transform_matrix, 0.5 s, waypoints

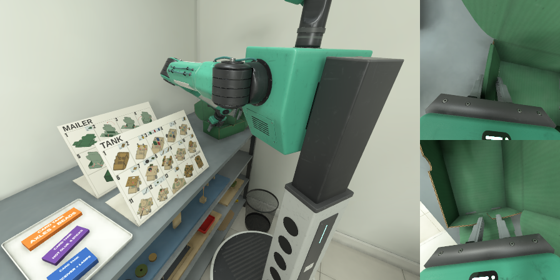R 684 -200 81, 15 15 -98, 94 28 19, 29. L 630 23 44, 51 12 -85, 27 -96 2, 30. Base. Camera -410 548 547, 80 -40 -45, -43 -90 3
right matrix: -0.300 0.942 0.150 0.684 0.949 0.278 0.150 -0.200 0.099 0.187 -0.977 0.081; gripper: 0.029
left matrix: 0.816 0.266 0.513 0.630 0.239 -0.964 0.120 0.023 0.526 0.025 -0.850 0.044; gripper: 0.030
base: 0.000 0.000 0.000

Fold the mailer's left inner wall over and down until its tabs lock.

right matrix: -0.297 0.946 0.133 0.683 0.950 0.277 0.145 -0.200 0.100 0.169 -0.980 0.066; gripper: 0.033
left matrix: 0.814 0.285 0.507 0.633 0.245 -0.959 0.145 0.028 0.527 0.006 -0.850 0.034; gripper: 0.017
